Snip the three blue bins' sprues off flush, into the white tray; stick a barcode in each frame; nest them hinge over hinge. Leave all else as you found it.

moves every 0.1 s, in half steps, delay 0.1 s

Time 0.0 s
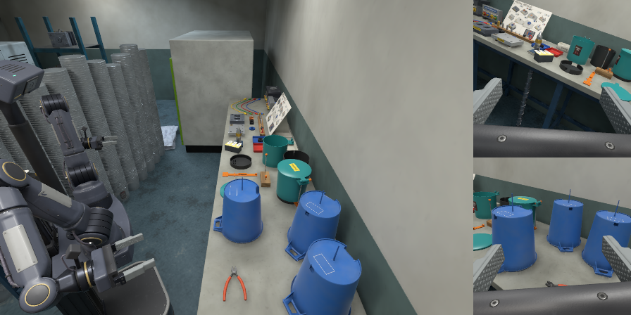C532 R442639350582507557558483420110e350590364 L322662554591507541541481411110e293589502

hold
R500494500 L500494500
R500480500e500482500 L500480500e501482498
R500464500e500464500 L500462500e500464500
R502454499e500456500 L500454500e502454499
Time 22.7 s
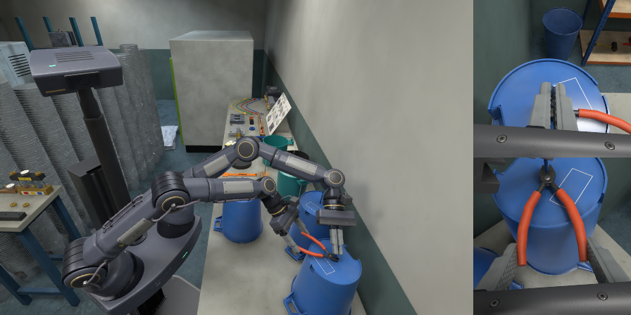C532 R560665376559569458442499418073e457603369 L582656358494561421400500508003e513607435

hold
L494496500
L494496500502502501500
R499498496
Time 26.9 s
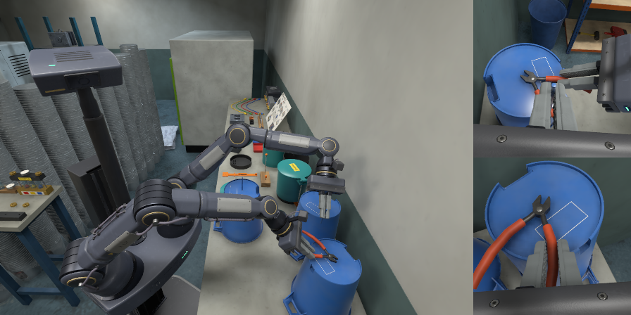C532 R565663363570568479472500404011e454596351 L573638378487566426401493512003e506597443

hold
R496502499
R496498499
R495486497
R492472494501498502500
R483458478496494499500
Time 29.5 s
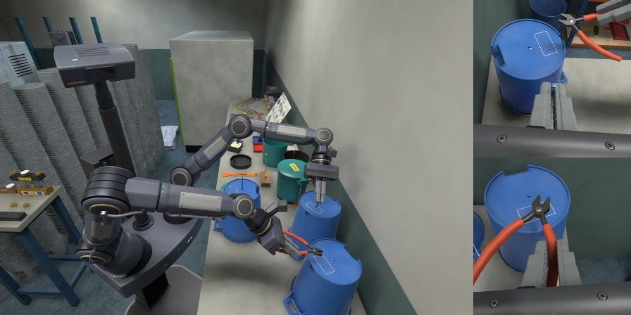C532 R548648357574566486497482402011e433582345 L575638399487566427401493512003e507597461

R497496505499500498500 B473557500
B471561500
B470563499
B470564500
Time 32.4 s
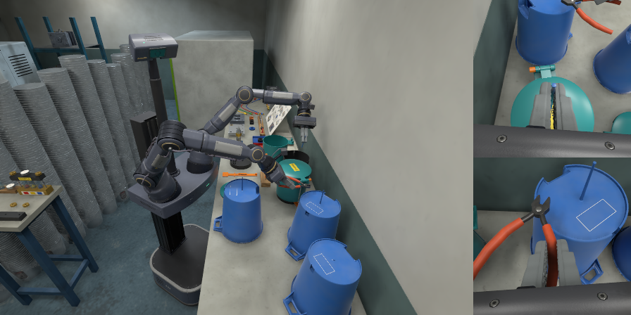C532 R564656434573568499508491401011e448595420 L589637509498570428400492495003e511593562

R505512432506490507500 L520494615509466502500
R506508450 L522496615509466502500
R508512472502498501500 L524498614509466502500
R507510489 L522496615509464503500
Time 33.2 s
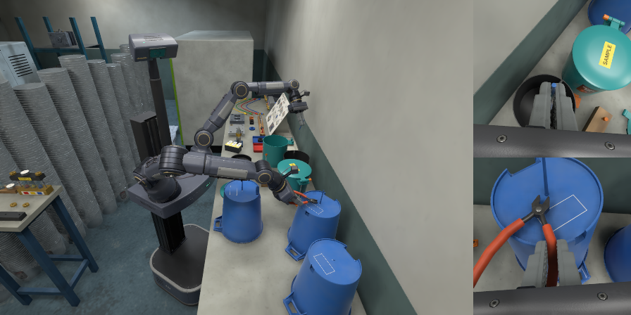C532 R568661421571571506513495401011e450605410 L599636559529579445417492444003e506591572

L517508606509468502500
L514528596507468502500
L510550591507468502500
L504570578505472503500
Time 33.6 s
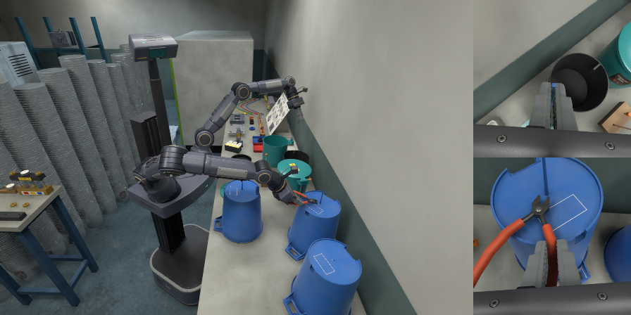C532 R568662421571571506513495401011e450605410 L603641582539582458433494426003e507595576

L500584571505472503500
L500590569505472503500
L500590569505474503500
L500590569505474503500
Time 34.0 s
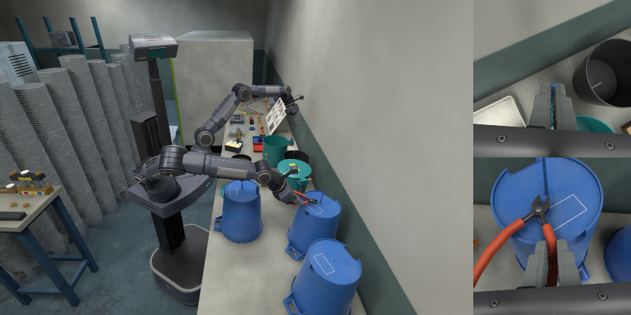C532 R568662421571571506513495401011e450605410 L604659598545584470450495413003e509598580

L502590568505472503500
L499590567505472503500
L499588567504474501500
L499586567504474501500
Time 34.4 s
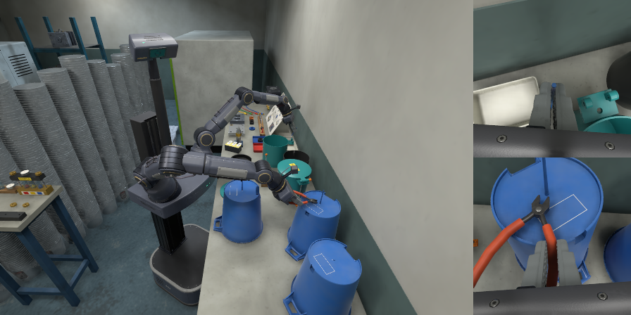C532 R568662421571571506513495401011e450605410 L604680613548586482469497405003e514606583

L499588567505474503500
L499588561505476503500
L498580549504480501500
R498498499500500500500 L497574532502488501500
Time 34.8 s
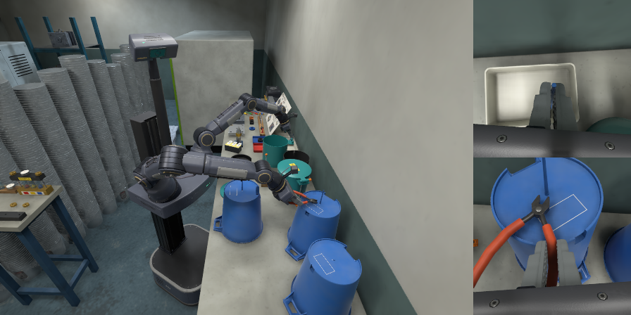C532 R568662421571571506513495401011e450605410 L605699627548587493487499401003e519618587

L497566518500494500500
L497554505
L498536501502498499500
L497520497
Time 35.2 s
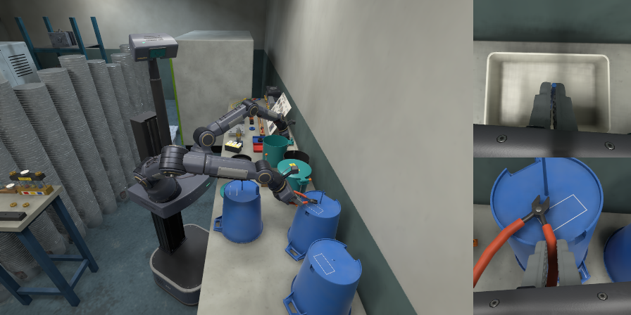C532 R568662421570571506513495401011e450605410 L604713630548588496491500400003e521625590

L498506499500500500522
hold
hold
hold
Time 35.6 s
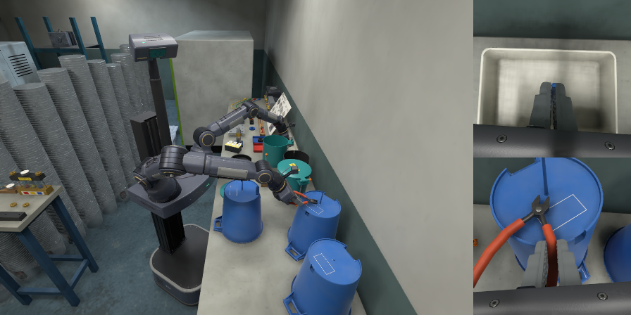C532 R568662421570571506513495401011e450605410 L604715630548588496492500400014e522626590

hold
hold
L496494499
L496488499
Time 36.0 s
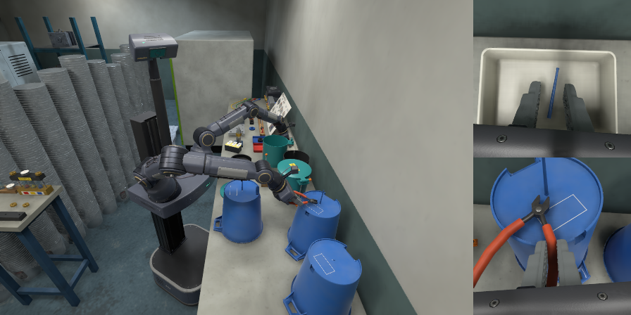C532 R568662421570571506513495401011e450605410 L604715630548588496492500400025e522626590

L493476498
L492450494499502498500
L495424489499504498500
L506406479499510498500
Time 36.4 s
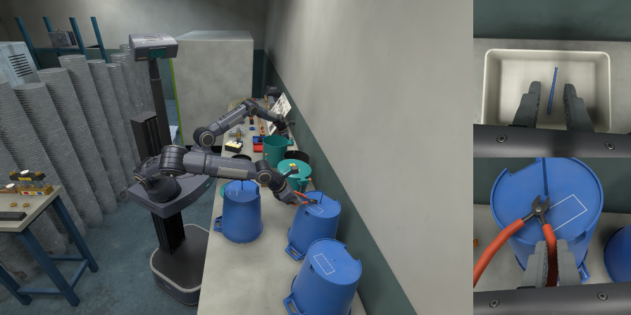C532 R568662421570571506513495401011e450605410 L604710630548587496491500400025e520622589

L518400470499514496540
L526396461498518494540
L529400456499518496540
L525410444499520496540
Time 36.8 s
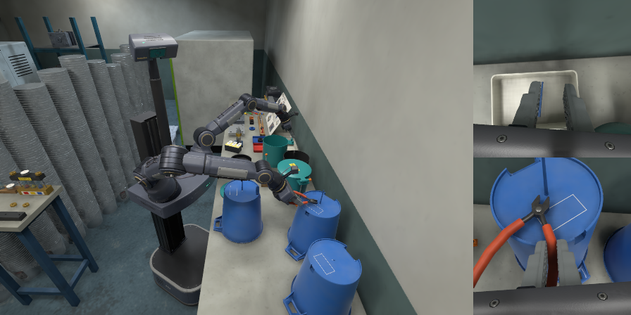C532 R568662421570571506513495401011e450605410 L608686623550586489480500402038e517612585

L515426431496520495535
L501446414496520495500
L491466398497518497500
L484476390495518497500
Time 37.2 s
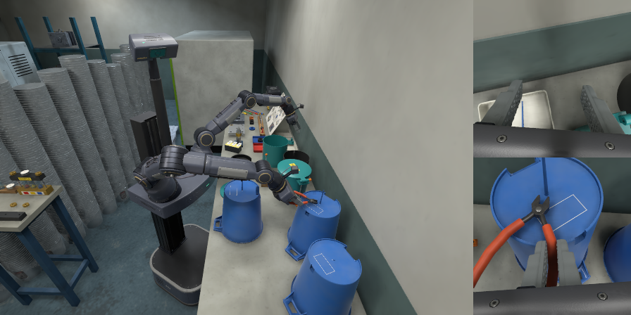C532 R568662421570571506513495401011e450605410 L611673606551584481466499406065e514603579

L481480387495520497500
L480480385495522497500
L480480383495520497500
L479482387495520497500
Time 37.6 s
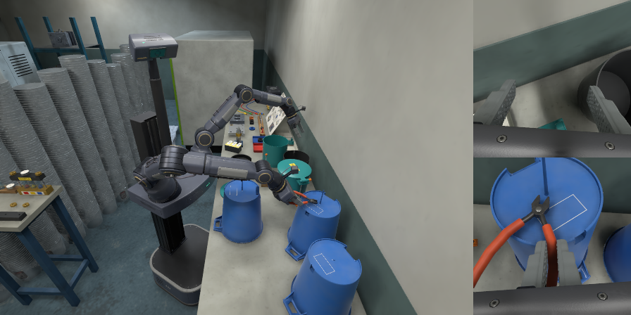C532 R568662421570571506513495401011e450605410 L608668582549582470452497412080e509594573

L478482385495520497500
L478482385495520497500
L481480387495520497500e487484485
L480480385495520497500
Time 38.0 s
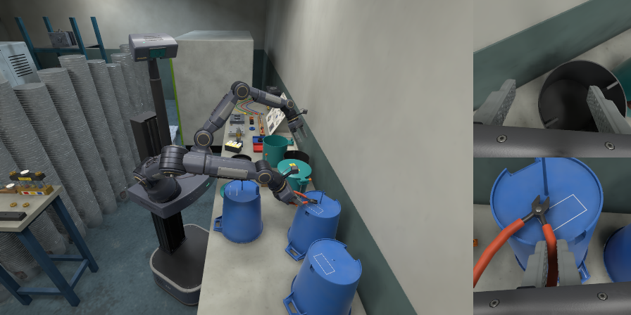C532 R568662421570571506513495401011e450605410 L604665557545580461440495420080e505589568

L478480385497518497500
L478482385497520497500
L479480387495520497500
L479480387495520497500
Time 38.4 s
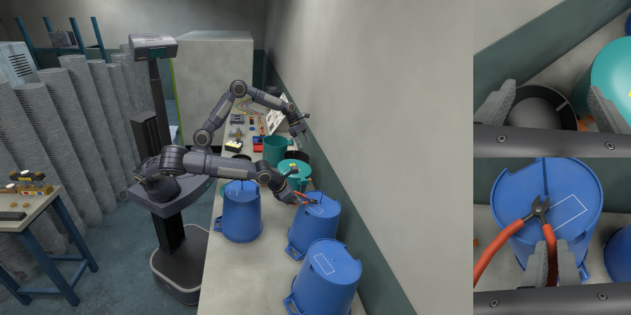C532 R568662421570571506513495401011e450605410 L601661532541578452428495430080e503587564

L479482387495520497500
L478482385495520497500
L478480385495520497500
L479480387495520497500
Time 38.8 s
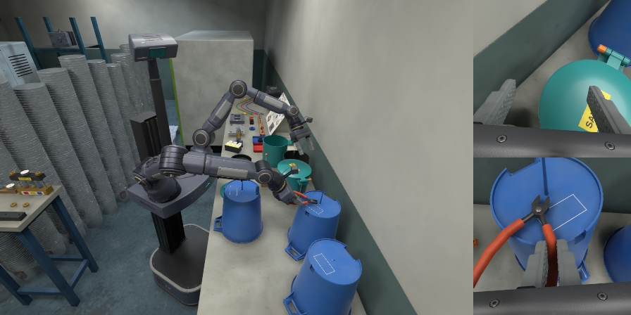C532 R568662421570571506513495401011e450605410 L597658507534575444419494442080e505587557

L479482389495518497500
L479482387494520495500
L479480387494520495500
L477480388495520497500
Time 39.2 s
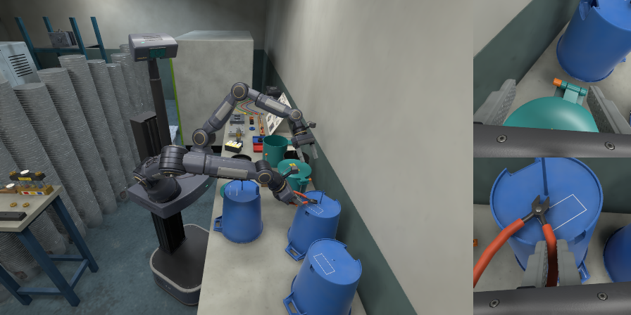C532 R568662421570571506513495401011e450605410 L594655486528573438412494453080e508588552

L477480388495518497500
L479482389494518495500
L480482385494516495500
L487486387492512494500
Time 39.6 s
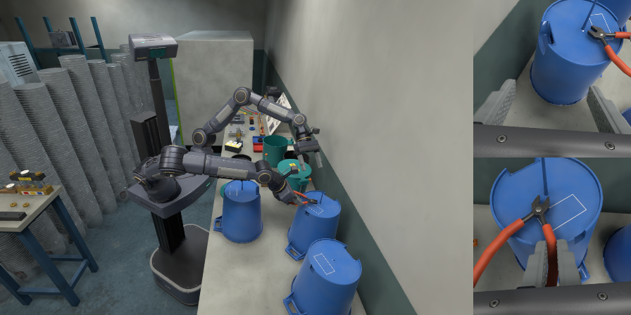C532 R568662421570571506513495401011e450605410 L589650458520570431405495468080e513593537

L493488392489508491500
L495490406488504489500
L497490428491502490500
L498492457
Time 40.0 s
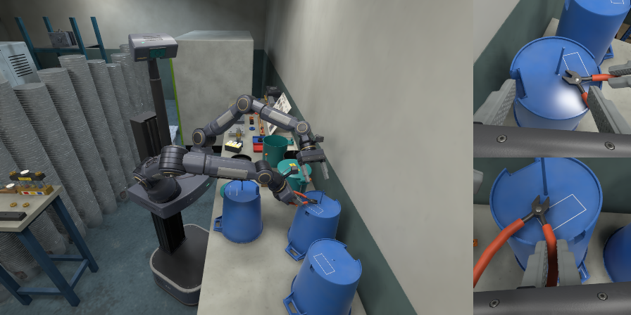C532 R568662421570571506513495401011e450605410 L588648436520564426404499473080e515599527

L499496482497500497500
L499498496
hold
hold
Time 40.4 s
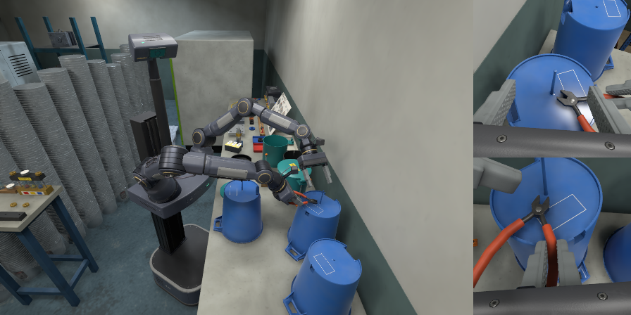C532 R568662421570571506513495401011e450605410 L588648431521562424404501474080e516600525

hold
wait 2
R497496505 L499498504
Le507508504
hold
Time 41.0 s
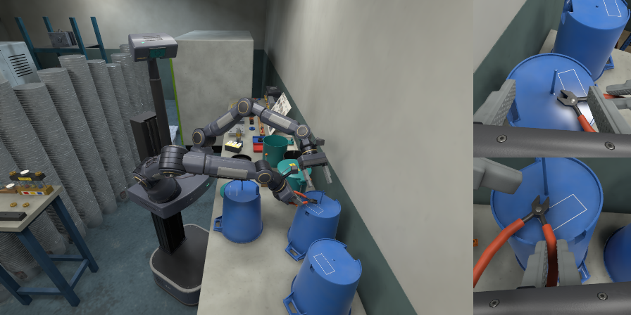C532 R568661421570571506513495401011e450604411 L589648432521562424404500474080e516600525

R498498501
hold
R498498501
R504498501501500496500
R512500498500500492500
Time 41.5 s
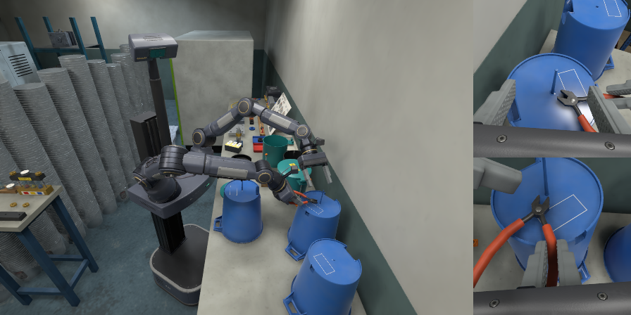C532 R568661421571570506513495401011e450605410 L589648432521562424404500474080e516600526

R518500497499500490500
R520500496500502492500
R516500497
R512502498501500498500
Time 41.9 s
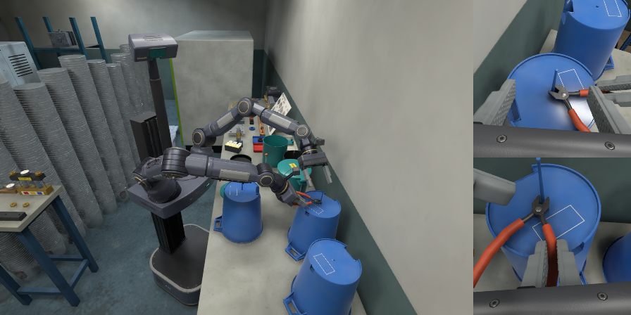C532 R572662420575566506512494401011e452606410 L589648432521562424404500474080e516600526

R506502500
R501504502499502498500
R497504505500506500500
R497502505498510501500
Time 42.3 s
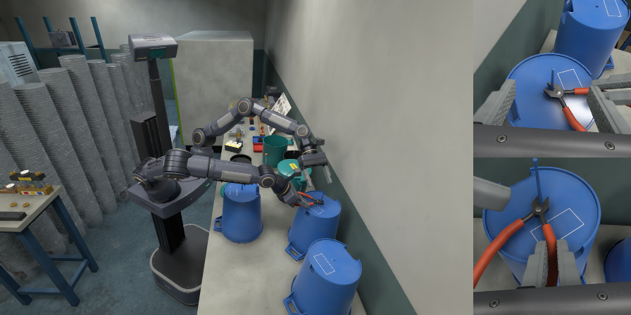C532 R574663420576565505511495401011e453608411 L589648432521562424404500474080e516600526

R495502506498510501500
R495500506498510501500
R497500503501506502500
R497500503501502504500
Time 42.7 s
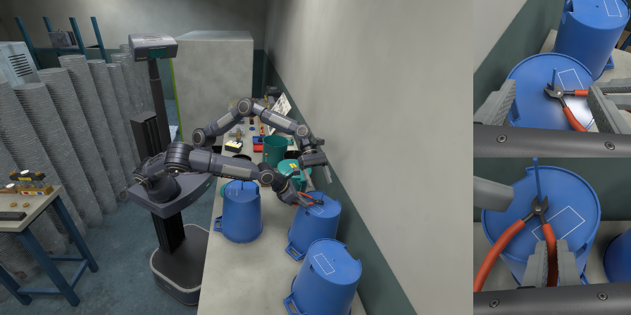C532 R574663421575566499503495400011e454604416 L589648432521562424404500474080e516600526

hold
R498500501499500504513
hold
hold
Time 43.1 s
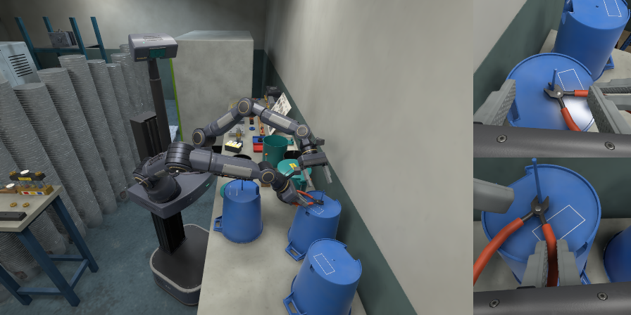C532 R574663421574567499503495400011e454604416 L589648432521562424404500474080e516600526

hold
R498500501
hold
L496498501500500500470
R498490501 L498500499
